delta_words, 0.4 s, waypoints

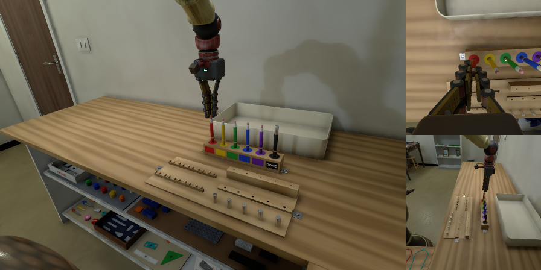R 13 277 753, 0 100 1, 85 0 -53, 5. Base. Camera 436, -3 44 90, 100 7 0

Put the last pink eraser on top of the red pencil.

R down 7 near 1 close 5 B500500500
